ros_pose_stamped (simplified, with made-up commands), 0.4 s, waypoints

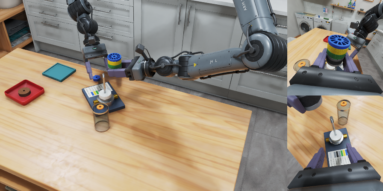R 347 -67 112, 13 62 -77, 98 -21 0, 70. L 340 46 199, 56 -79 -25, -82 -57 0, 51. Base. Camera 802 849 809, -47 -63 -63, -81 59 1
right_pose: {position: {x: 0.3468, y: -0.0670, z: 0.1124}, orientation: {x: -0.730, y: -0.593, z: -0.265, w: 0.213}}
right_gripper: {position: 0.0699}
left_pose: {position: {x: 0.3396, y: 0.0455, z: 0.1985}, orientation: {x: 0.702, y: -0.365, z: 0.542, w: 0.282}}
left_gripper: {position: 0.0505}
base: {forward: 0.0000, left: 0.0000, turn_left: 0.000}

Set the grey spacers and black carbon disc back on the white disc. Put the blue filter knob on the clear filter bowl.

right_pose: {position: {x: 0.3335, y: -0.1025, z: 0.0998}, orientation: {x: -0.683, y: -0.689, z: -0.170, w: 0.170}}
left_pose: {position: {x: 0.3674, y: 0.0059, z: 0.1963}, orientation: {x: 0.703, y: -0.364, z: 0.542, w: 0.281}}
left_gripper: {position: 0.0446}
base: {forward: -0.0001, left: 0.0002, turn_left: 0.000}
